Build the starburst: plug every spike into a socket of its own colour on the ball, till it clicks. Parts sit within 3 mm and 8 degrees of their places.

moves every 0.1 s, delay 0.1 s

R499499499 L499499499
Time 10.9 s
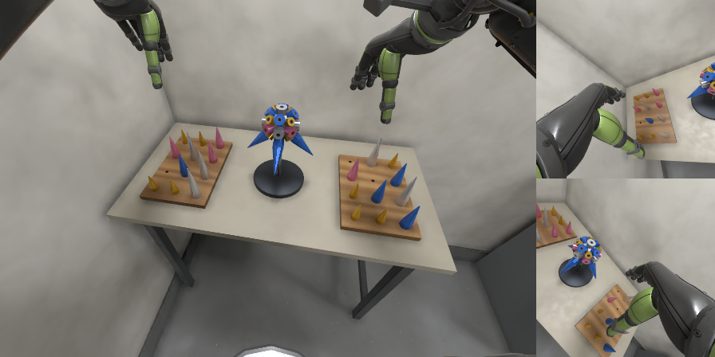C548 R547555349500600500482500598096t515488623i521606624m504606625r487607622l472604602e612543297 L450545361500600501518501402096t515512623i521394624m504394625r487393622l472396602e407534288 E491547

R499497499 L499497499
R499491498e500492500 L499491498e500493500
R500483498e500484500 L499484498e500485500
R500477499e499480501 L499477499e501479500
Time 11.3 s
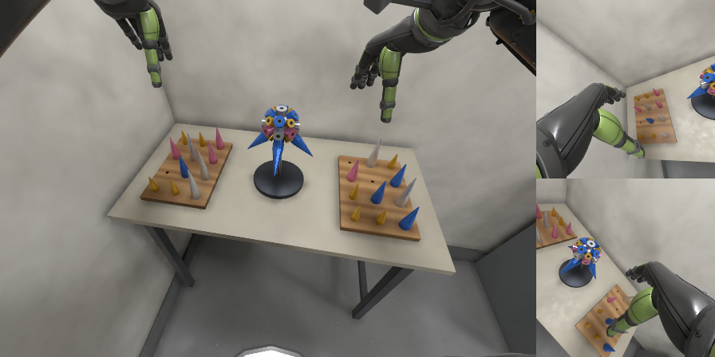C548 R547555349500600500482501598096t515488623i521606624m504606625r487607622l472604602e612543297 L450545360500600501518500402096t515512623i521394624m504394625r487393622l472396602e407534288 E491547

R499475499e498479502 L499475499e502478501
R499475499e498478501 L500475499e501478501
R499476499e499478501 L500477498e501478500
R499480498e500481500 L499481498e500482500
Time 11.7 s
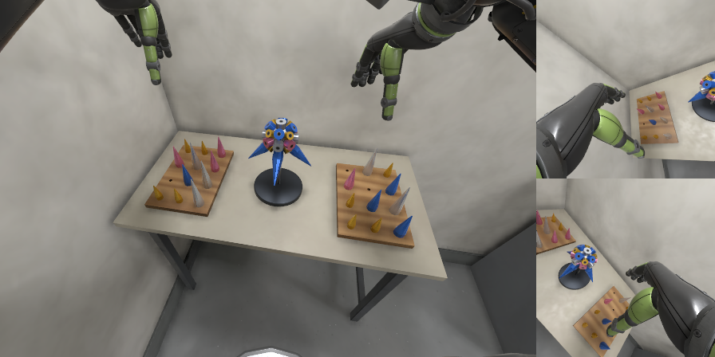C548 R547554349500600499482501598096t515488623i521606624m504606625r487607622l472604602e612542297 L450543360500600500518500402096t515512623i521394624m504394625r487393622l472396602e408533288 E491547

R499481498e500482500 L499481498e500483500
R499481499e500482501 L499481499e500482501
R499478499e499480501 L499478499e501480501
R499479499e500480500 L499479499e500480500
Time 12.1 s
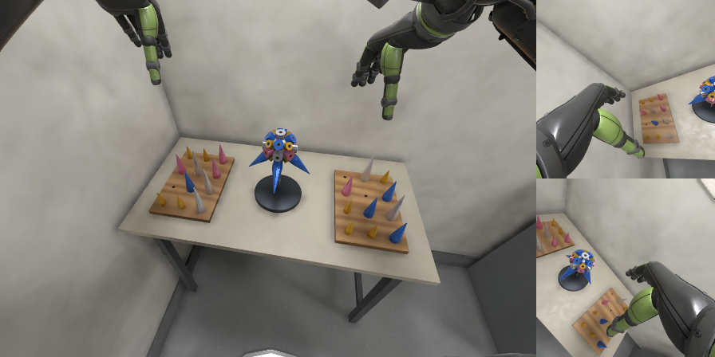C548 R547554349500600499482501598096t515488623i521606624m504606625r487607622l472604602e612544297 L450544360500600500518500402096t515512623i521394624m504394625r487393622l472396602e408534288 E491547

R499481498e500481500 L499481498e500481500
R499485498e501484500 L499485498e499484500
R499491498e501490500 L499491498e499491500
hold
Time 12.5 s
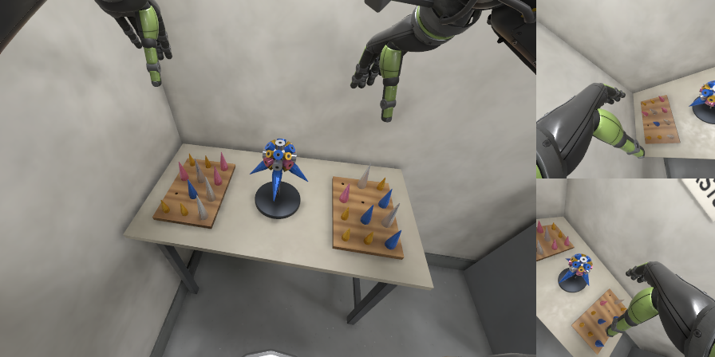C548 R547555349500600500482500598096t515488623i521606624m504606625r487607622l472604602e612543297 L450545360500600501518501402096t515512623i521394624m504394625r487393622l472396602e407534288 E491547

hold
hold
hold
hold
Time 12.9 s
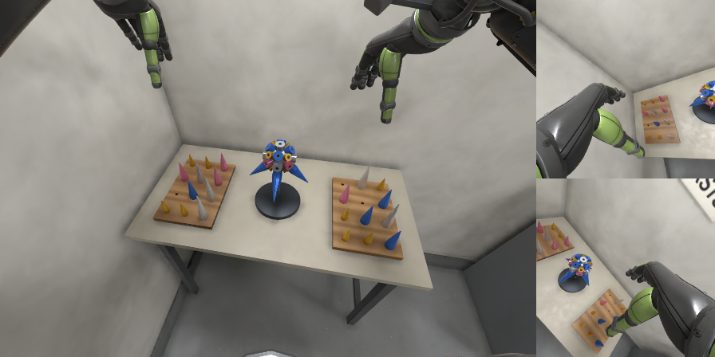C548 R547555349500600499482501598096t515488623i521606624m504606625r487607622l472604602e612543297 L450545360500600500518500402096t515512623i521394624m504394625r487393622l472396602e407534288 E491547

Rm500497500
Ri498500500m500480498r500487501l500497502
Ri496500500m501453483r500460494l502476507
Ri495500500m502444459r502439468l506444494
Rm502460454r503449451l507439465
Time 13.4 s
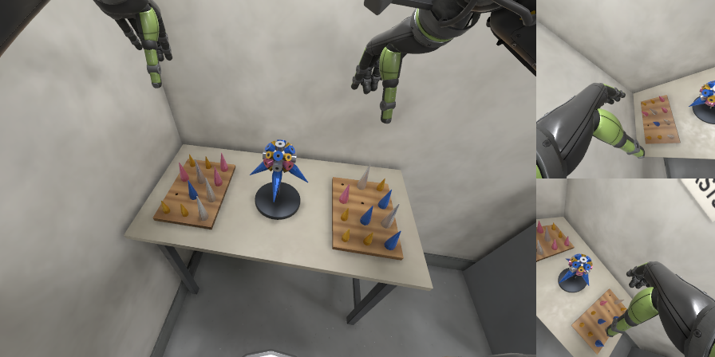C548 R547555349500600499482501598085t515488623i518605624m505571616r487578620l473589608e612543297 L450545360500600500518500402096t515512623i521394624m504394625r487393622l472396602e407534288 E491547

Ri498500500m501484467r502476453l504462454
Rm501497486r501495474l501490464
Rl500501488
Rl501500498
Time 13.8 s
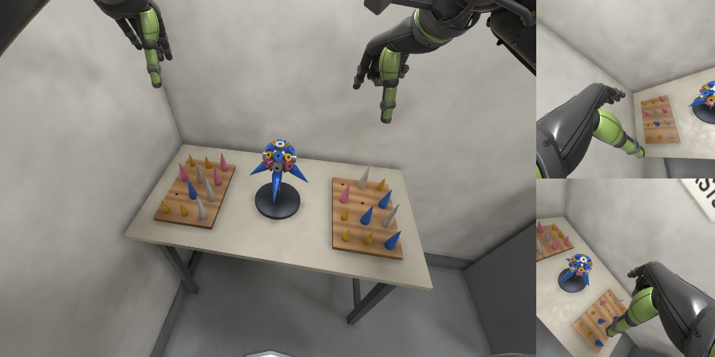C548 R547555349500600500482501598071t515488623i516605624m506543575r490540568l478538563e612543297 L450545360500600500518500402096t515512623i521394624m504394625r487393622l472396602e407534288 E491547

Rr500500499l501500498 Lm500503500
Rl501500498 Li498500500m500520498r500513502l500503502
Li496500500m501547483r501546492l502524507
Rl500501499 Li495500500m502556459r502561468l506556494
Lm502539454r502550450l507561465
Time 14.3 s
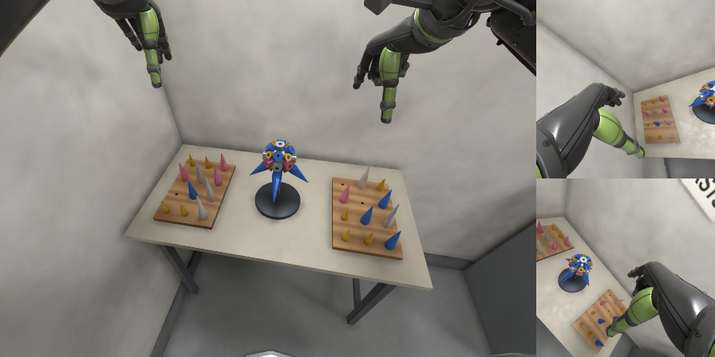C548 R547555349500600499482501598072t515488623i516605624m506543575r490540566l479538561e612543297 L450545360500600500518500402085t515512623i518395624m505430616r488425620l473411608e407534288 E491547

Li498500500m501516467r501520456l504538454
Lr501504475l501510464
Ll500499488
Ll501500498
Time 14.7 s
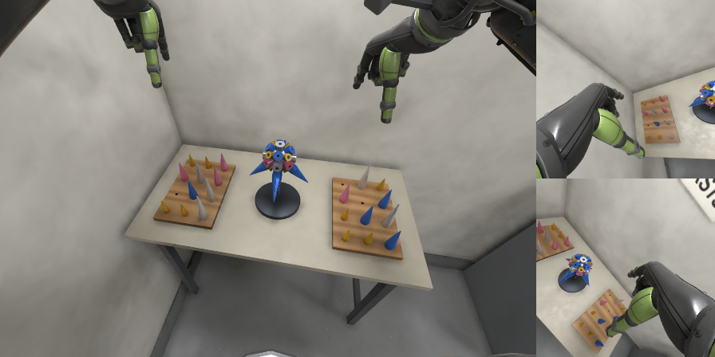C548 R547555349500600499482501598072t515488623i516605624m506543575r490540566l479539560e612543297 L450545360500600500518500402071t515512623i516395624m506457576r489459570l478462565e407534288 E491547

Lr500500498l501500498
R496500498499500502500 Ll501500498
R491502497498499505500
R486503496497499508500 Ll500499499
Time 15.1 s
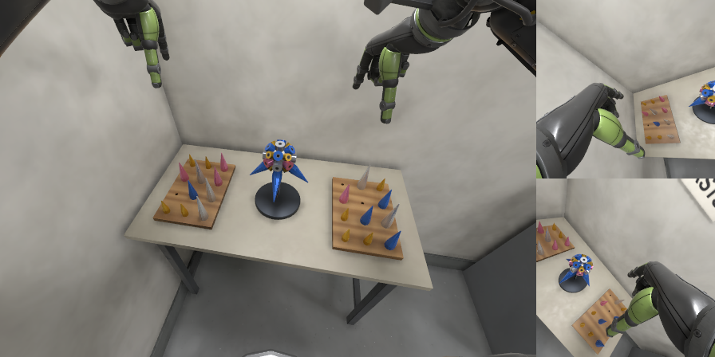C548 R546556349498600498482501598072t515488623i516605624m506543575r490540566l479539560e612543297 L450545360500600500518500402072t515512623i516395624m506457575r490460566l479462561e407534288 E491547

R482504495496499511500e501504500
R477505493494498514500e502504499
R473505491492499518500e502506499
R470503489490500521500e501509500
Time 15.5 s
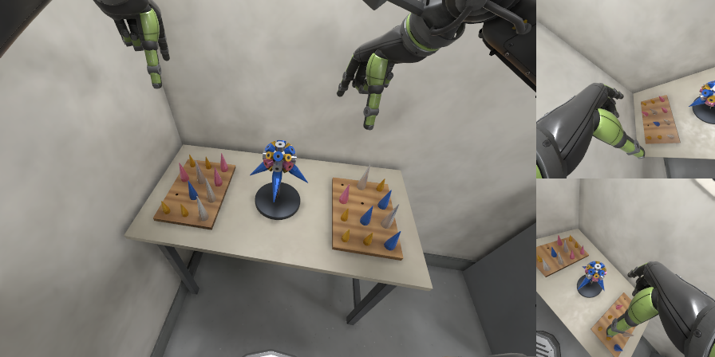C548 R537558346480597490479506598072t515488623i516605624m506543575r490540566l479539560e612546297 L450545360500600500518500402072t515512623i516395624m506457575r490460566l479461560e407534288 E491547

R467500486488500524500e502510499
R465497485485501527500e503510498
R464492485482502530500e501510499
R466486485479504532500e501512499
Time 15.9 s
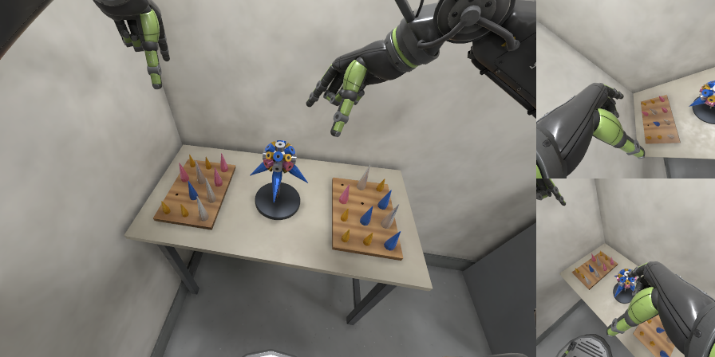C548 R521558340445579471476518595072t515488623i516605624m506543575r490540566l479539560e613550296 L450545360500600500518500402072t515512623i516395624m506457575r490460566l479461560e407534288 E491547

R469480487475506534500e502514498
R473474491471508535500e503513497
R479469497468509537500e502512497
R487466505464511538500e501513497
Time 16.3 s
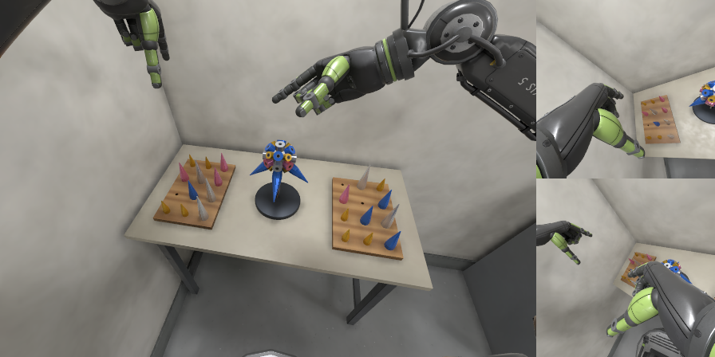C548 R508548335416535457471538588072t515488623i516605624m506543575r490540566l479539560e614554295 L450545360500600500518500402072t515512623i516395624m506457575r490460566l479461560e407534288 E491547

R496466515461512538500e501514497
R505469525458513539500e503514495
R515475534455514539500
R524480540452515540500
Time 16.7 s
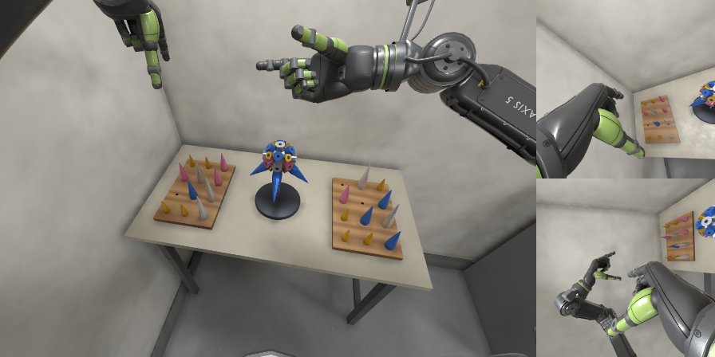C548 R506529344414452482452566558072t515488623i516605624m506543575r490540566l479539560e616561293 L450545360500600500518500402072t515512623i516395624m506457575r490460566l479461560e407534288 E491547

R530487542449514541500
R533494540448511542500
R532501534450508543500
R529508527453506542500
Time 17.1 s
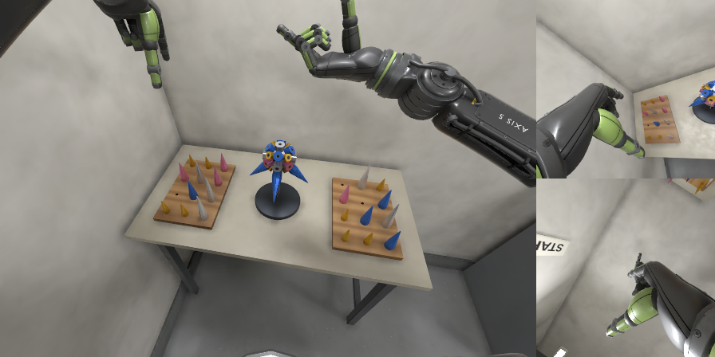C548 R519524363452423541424560523072t515488623i516605624m506543575r490540566l479539560e617564291 L450545360500600500518500402072t515512623i516395624m506457575r490460566l479461560e407534288 E491547

R527515521455505542500e498509499
R525520516458504542500e498507499
R522525512461505541500e499507499
R519530507462505540500e498509499
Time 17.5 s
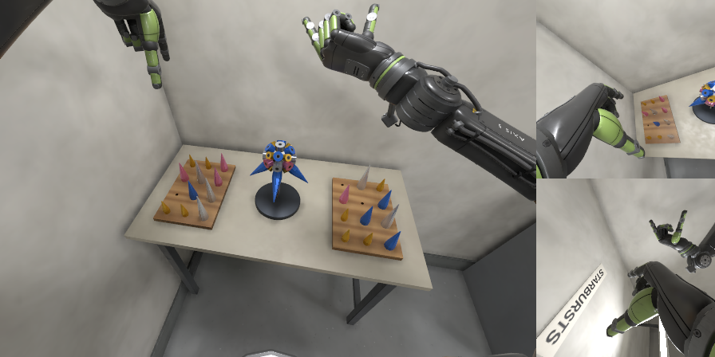C548 R534532376498456590401510503072t515488623i516605624m506543575r490540566l479539560e617569289 L450545360500600500518500402072t515512623i516395624m506457575r490460566l479461560e407534288 E491547

R516533503463506539500e498509499
R513534498466507537500e498507499
R511534494468509535500e500506498
R509534491470510533500e500506498
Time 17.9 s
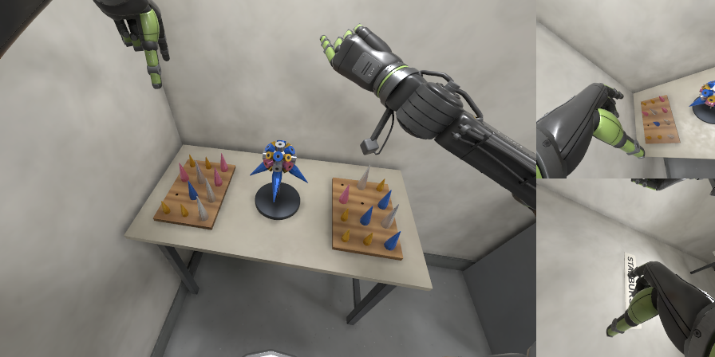C548 R543551378516524596414455525072t515488623i516605624m506543575r490540566l479539560e617572288 L450545360500600500518500402072t515512623i516395624m506457575r490460566l479461560e407534288 E491547

R507532488473510530500e498505499
R505529486475510527500
R504527486477511524500
R503524485479511521500
